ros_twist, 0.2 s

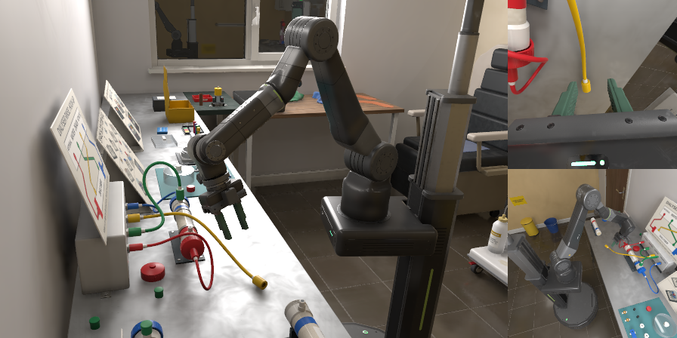R 467 228 116, -35 15 -93, -77 -61 19, 44. Base. Camera 489 1223 663, -6 -93 -36, -100 5 3

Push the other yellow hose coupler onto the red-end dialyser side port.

twist: {linear: {x: -0.049, y: 0.085, z: -0.037}, angular: {x: 0.98, y: 0.05, z: 0.02}}
gripper: {position: 0.044}
cmd_vel: {linear: {x: 0.000, y: 0.000}, angular: {z: 0.00}}
